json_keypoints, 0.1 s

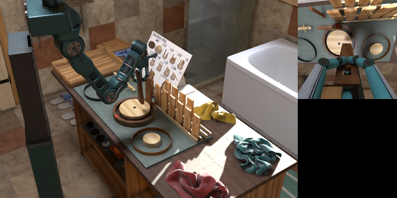R 430 167 1120, 2 6 -100, -29 -95 -6, 7, tips 0 -9 149, 7 4 150, -16 9 154. Base. Camera -20 -1516 2184, 23 79 -56, 96 -29 -1
{"arm": {"points": [428.5, 160.4, 1239.6, 434.3, 180.1, 1120.7, 426.4, 154.4, 1119.1], "thumb": [0.0, -8.5, 148.6], "index": [6.7, 3.9, 150.0], "middle": [-16.4, 9.5, 153.7]}, "base": [0.0, 0.0, 0.000]}

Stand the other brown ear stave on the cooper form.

{"arm": {"points": [379.6, 185.4, 1216.7, 380.8, 198.5, 1097.0, 375.4, 179.3, 1096.5], "thumb": [0.0, -1.9, 145.0], "index": [-6.2, -3.8, 141.0], "middle": [5.0, -2.8, 140.5]}}
